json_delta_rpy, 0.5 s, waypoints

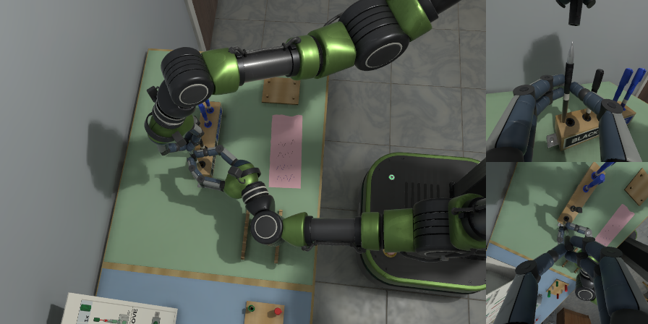R 726 101 241, -4 -7 -100, -76 -64 7, 0, tips 0 -8 146, 12 13 147, -12 3 144. L 722 96 131, 94 -34 0, -34 -94 0, 5, tips 0 12 145, 12 -10 146, -12 -10 146. Base. Camera 481 443 1145, 12 -32 -94, -99 -12 -9

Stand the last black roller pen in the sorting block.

{"right": {"position": {"x": 1.7, "y": -0.9, "z": -12.7}, "rotation": {"roll": -1.3, "pitch": 1.8, "yaw": 0.0}, "thumb": {"thumb_x": 0.0, "thumb_y": 7.1, "thumb_z": -3.0}, "index": {"index_x": 0.0, "index_y": -12.5, "index_z": -4.9}, "middle": {"middle_x": 0.0, "middle_y": -1.0, "middle_z": -0.2}}, "left": {"position": {"x": 0.3, "y": -1.7, "z": -4.4}, "rotation": {"roll": -0.1, "pitch": 0.5, "yaw": 0.0}, "grip": 0.00, "thumb": {"thumb_x": 0.0, "thumb_y": -9.7, "thumb_z": -4.2}, "index": {"index_x": 0.0, "index_y": 8.8, "index_z": -3.8}, "middle": {"middle_x": 0.0, "middle_y": 8.9, "middle_z": -3.9}}, "base": {"forward": 0.1, "left": -0.1, "turn_left": 0.0}}
